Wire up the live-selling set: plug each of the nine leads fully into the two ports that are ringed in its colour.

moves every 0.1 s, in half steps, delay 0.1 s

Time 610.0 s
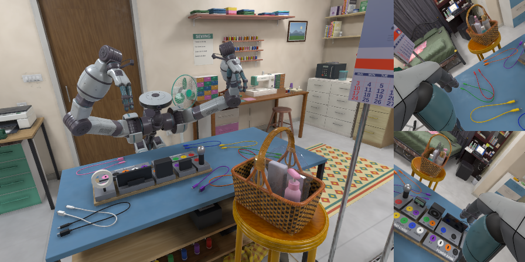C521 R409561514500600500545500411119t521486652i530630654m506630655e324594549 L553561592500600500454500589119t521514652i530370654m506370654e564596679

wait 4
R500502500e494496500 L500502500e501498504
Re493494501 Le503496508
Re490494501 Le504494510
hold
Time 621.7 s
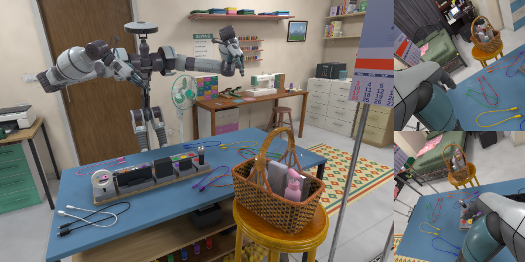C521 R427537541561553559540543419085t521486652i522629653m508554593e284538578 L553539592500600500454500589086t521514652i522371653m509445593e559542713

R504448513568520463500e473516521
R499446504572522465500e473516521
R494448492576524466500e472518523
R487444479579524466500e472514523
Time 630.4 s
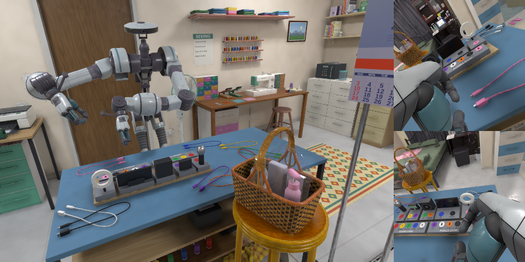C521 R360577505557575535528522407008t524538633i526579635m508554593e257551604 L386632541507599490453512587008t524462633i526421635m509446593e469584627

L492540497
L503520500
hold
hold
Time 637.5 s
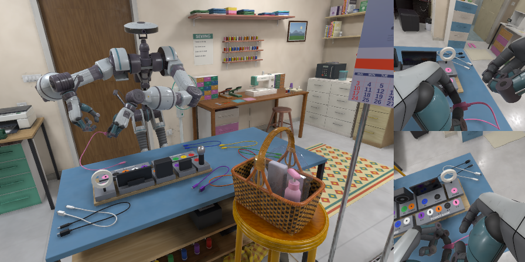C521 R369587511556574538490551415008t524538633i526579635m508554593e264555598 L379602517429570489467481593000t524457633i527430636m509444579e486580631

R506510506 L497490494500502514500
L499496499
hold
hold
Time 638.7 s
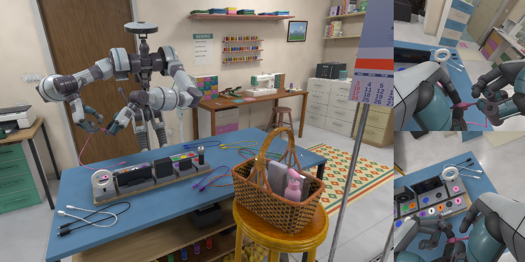C521 R372589513558573537489551415008t524538633i526579635m508554593e263555599 L378598515421560490472478593000t524457633i527430636m509444579e486582632

R497512503500520483500
R499514504500518486500
R504516504500514489500
R508514503500508494500
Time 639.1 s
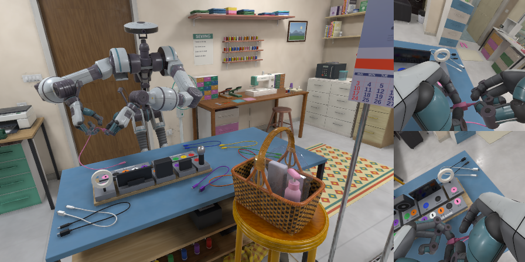C521 R371591513569566529484553417008t524538633i526579635m508554593e258554604 L378598515421560490472478593000t524457633i527430636m509444579e486582632

R510512501500504497500
R507506501
hold
hold
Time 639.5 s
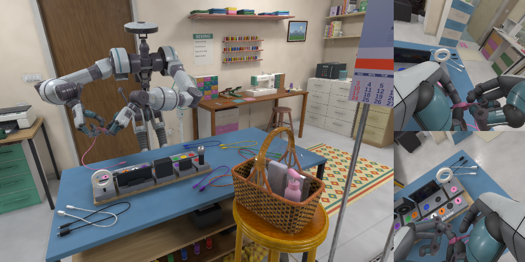C521 R373594513572564527483554417008t524538633i526579635m508554593e258554605 L378598515421560490472478593000t524457633i527430636m509444579e486582632

Rm500500501
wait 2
Rt500503500i500497500
Rt500504500i500496500
Rt500504500i500495500
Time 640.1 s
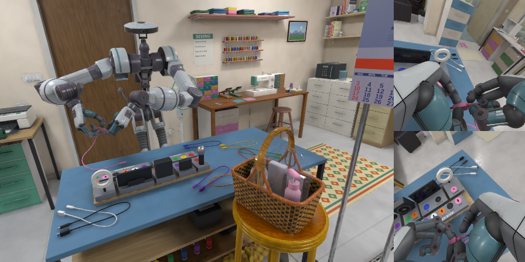C521 R373594513572564527483554417008t524538633i526578635m508554593e258554605 L378598515421560490472478593000t524457633i527430636m509444579e486582632

Rt500503500i501495500
Rt500503500i501495500
Ri501495500
Rt500503500i500495500
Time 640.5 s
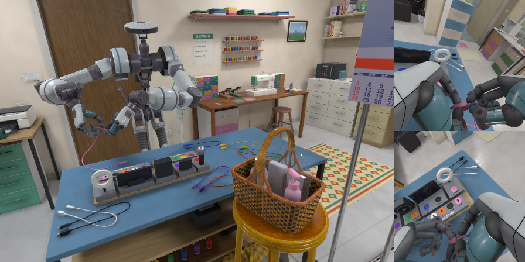C521 R373594513572564527483554417000t524543633i527572635m508554593e258554605 L378598515421560490472478593000t524457633i527430636m509444579e486582632

Rt500503500i500495500
Rt500504500i500495500
Rt500504500i500501500
Rt500505500i500501500
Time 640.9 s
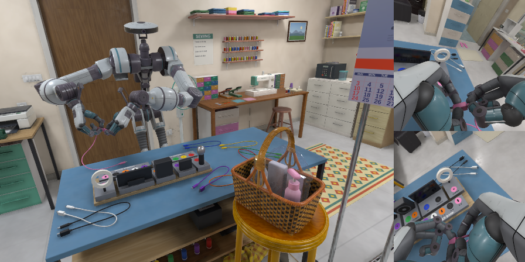C521 R373594513572564527483554417000t524545633i527568636m508554593e258554605 L378598515421560490472478593000t524457633i527430636m509444579e486582632

Rt500502499i500497499m500500499
Rt501502498i501494498m500500497
Rm500499496
Rt500504498i501494497m500500496
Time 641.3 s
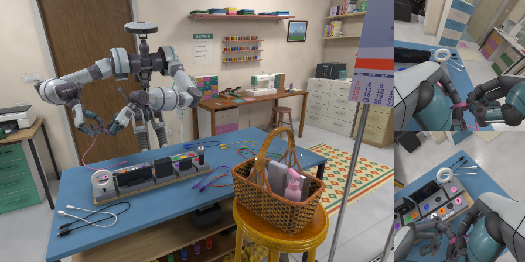C521 R373593513572564527483554417000t524546634i527568636m509554592e258554605 L378598515421560490472478593000t524456633i527430636m509444579e486582632

Rm500500496
Rt500505498i501494497m500500496
Rm500500496
Rt501506497i502493496m500500496
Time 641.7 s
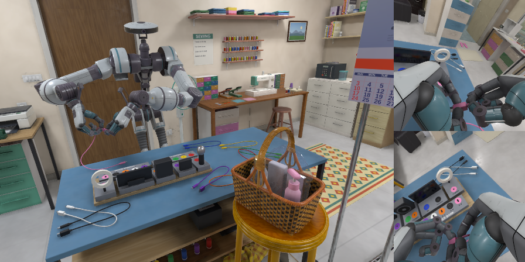C521 R373594513572564527483554417000t524546633i527567636m509554587e258554605 L378598515421560490472478593000t524457633i527430636m509444579e486582632

Rm500500496
Ri501493496m500500496
Rm500500496
Rm500501497 Li501506496
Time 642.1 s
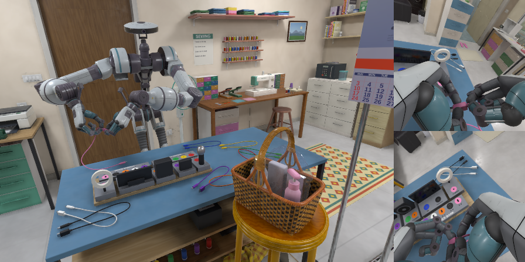C521 R373594513572564527483554417000t525546633i528567636m509554582e258554605 L378598515421560490472478593000t524457633i527430636m509444579e486582632

hold
Rm500501499
hold
hold
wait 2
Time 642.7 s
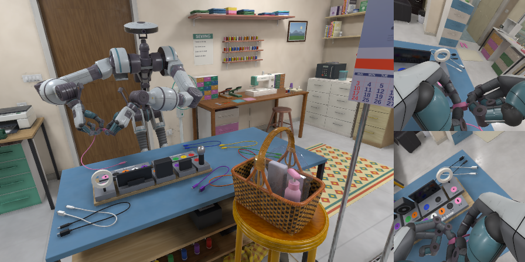C521 R373594513572564527483554417000t524546633i527567636m509556579e258554605 L378598515421560490472478593000t524457633i527430635m509444579e486582632

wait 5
Lt501496499i501504498
Lt500499500i500501500
Lt500501500i500499500
hold
Lt500501500i500499500
Lt501501500i500499500
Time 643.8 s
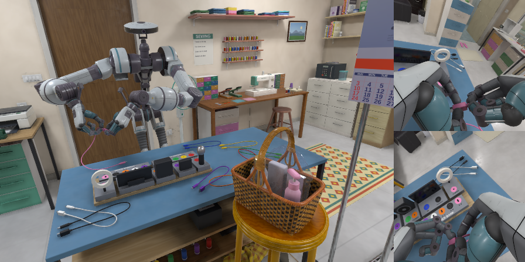C521 R373594513572564527483554417000t524546633i527567636m509556579e258554605 L378598515421560490472478593001t523458633i527429636m509444579e486582632

Lt500504500i499496500
Lt501507500i499492499m500501505
Lt500507500m500502509
R500500500 Lt500503500m500502509
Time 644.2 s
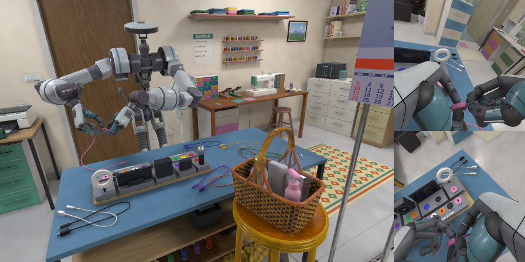C521 R373594513572564527483554417000t525546633i528567636m509556579e258554605 L378598515421560490472478593007t524462633i527425635m509444579e486582632

Lt500499500m500501508
Lt500497500m500500506
L506500500
L520498503
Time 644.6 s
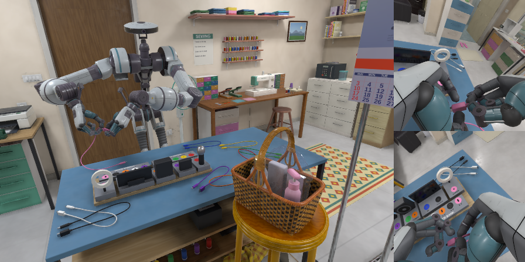C521 R373594513572564527483554417000t525546633i528567636m509556579e258554605 L378598515421560490472478593010t524464633i526421635m509446591e486582632

L535502507500500497500
L547520516501500493500
L542542520503498483500
L527556521504494465500e511482494
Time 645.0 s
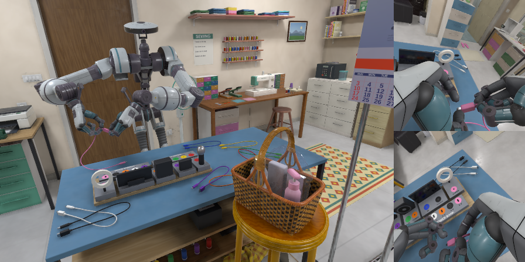C521 R373594513572564527483554417000t525546633i528567636m509556579e258554605 L384599516422562490471478593009t524462633i526421635m509446592e490582634

L507556518507490448500e487460470
L496558516510488439500e465450453
L491562514513488436500e445452448
L491564514513490436500e432444443
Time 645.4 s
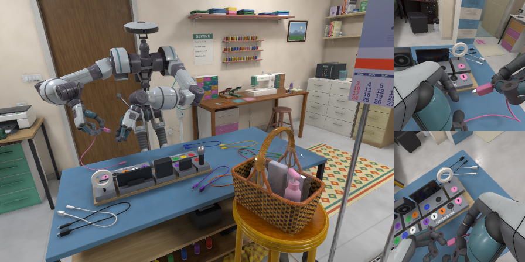C521 R373593513572564527483554417000t525546633i528567636m509556579e258554605 L389611520445583490460484590009t524462633i526421635m509446592e489577631

L493562513513490436500e420440442
L494566511516488436500e404450446
L493572513516488445500e401474460
L494576511509494466500e432502483
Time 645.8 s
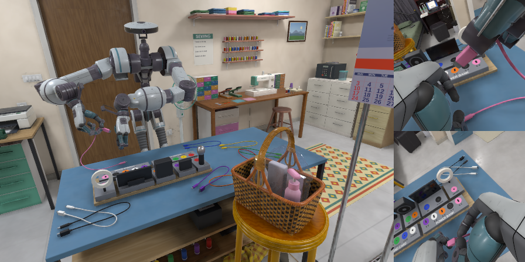C521 R373594513572564527483554417000t525546633i528567636m509556579e258554605 L390625523484599496449495586009t524462633i526421635m509446592e474567620

L500572508503498486500
L504560507
L503536503
L500516500499500499500
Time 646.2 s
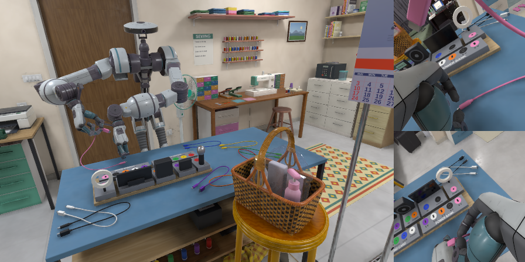C521 R373594513572564527483554417000t525546633i528567636m509556579e258554605 L390640525500600500446500584009t524462633i526421635m509446592e465570619

hold
hold
hold
hold
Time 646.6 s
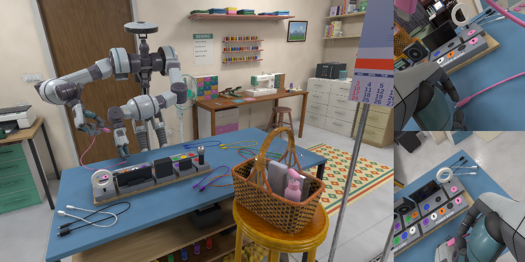C521 R373594513572564527483554417000t524546633i528567636m509556579e258554605 L390642525500600500446500584009t524462633i526421635m509446592e465571620

hold
hold
L500500497
L503502494
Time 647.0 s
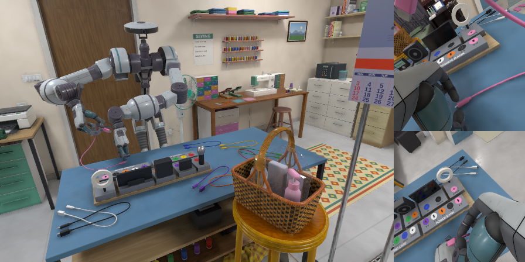C521 R373594513572564527483554417000t524546633i528567636m509556579e258554605 L390642525500600500446500584009t524462633i526421635m509446592e465571620

L506504492
L506504492500498500500
L506504492
L506504492500498500500
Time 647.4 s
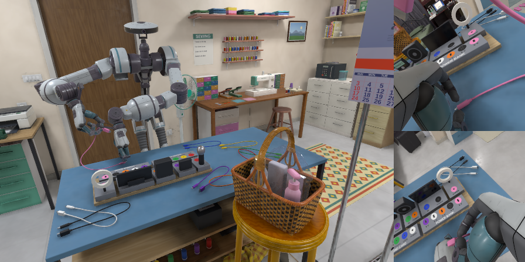C521 R373594513572564527483554417000t524546633i528567636m509556579e258554605 L391642524500600500445500584009t524462633i526421635m509446592e464571619

L506506492
L504508493501498501500
L503510494
L501510496
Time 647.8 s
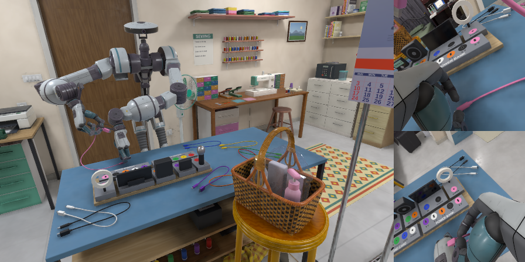C521 R373594513572564527483554417000t524546633i528567636m509556579e258554605 L392644522500600500444499583009t524462633i526421635m509446592e463571619

L500510497
L500512500
L500512500e499500499
L500512500
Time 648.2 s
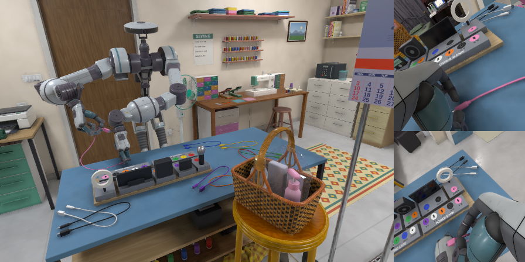C521 R373594513572564527483554417000t524546633i528567636m509556579e258554605 L392646522500600501444499583009t524462633i526421635m509446592e462572620

L500510500
L499512501
L500500500i500500501
hold
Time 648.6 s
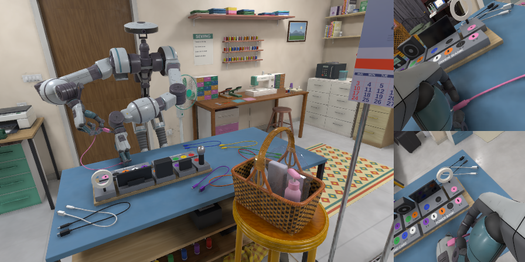C521 R373593513572564527483554417000t524546633i528567636m509556579e258554605 L392647522500600500444500583009t524462633i526421634m509446592e462573620

hold
hold
Li500500501
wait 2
Lt500499500i500502500
Lt500496500i500505500
hold
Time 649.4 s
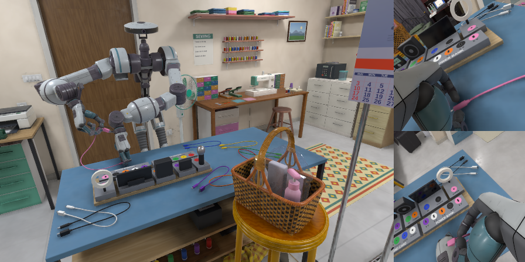C521 R373594513572564527483554417000t524546633i528567636m509556579e258554605 L392647522500600500444500583008t524462633i526422635m509446592e462573620

Lt500496500i500505500
Lt500497500i500505500
hold
Lt500497500i500504500
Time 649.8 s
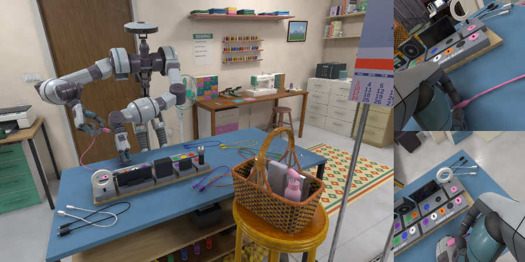C521 R373594513572564527483554417000t524546633i528567636m509556579e258554605 L392647522500600500444499583000t524457633i527429635m509446592e462573620

Lt500501500i500499500
Lt500499499i500501499m500500499
Lt501498499i501502499m500500496
L500502500t501498499
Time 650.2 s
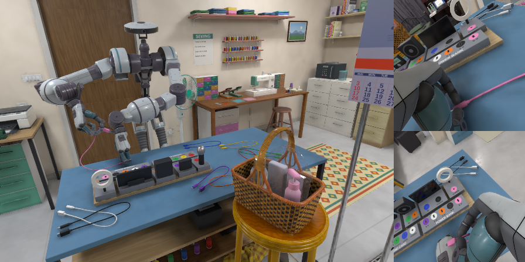C521 R373594513572564527483554417000t524546633i528567636m509556579e258554605 L392647522500600500444499583000t524457633i527429635m509446592e462573620

Lt500497499i500503499m500500496
Lt500497499m500500496
L500502500m500500496
Lm500500496
